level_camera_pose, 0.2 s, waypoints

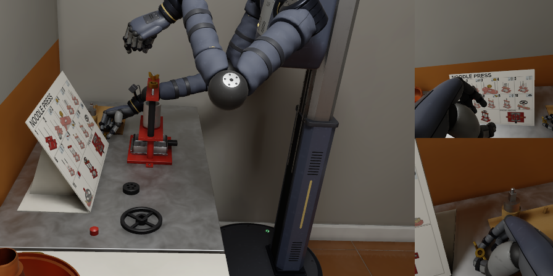R -308 723 1498, -27 74 -61, -91 0 41, 6, tips 15 30 124, 16 57 125, 7 44 72, -10 40 64, -21 39 58. L -168 335 1269, -19 91 37, 89 0 46, 18, tips 15 -24 124, 15 -70 125, 6 -43 74, -10 -40 66, -22 -39 59. Base. Camera 738, 4 42 90, 100 -9 0
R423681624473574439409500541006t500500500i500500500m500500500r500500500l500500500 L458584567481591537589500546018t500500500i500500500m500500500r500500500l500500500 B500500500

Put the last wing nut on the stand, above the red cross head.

R422676624473574439409500541000t501514496i502486494m500500497r500500497l501500497 Lr500501500l500500499
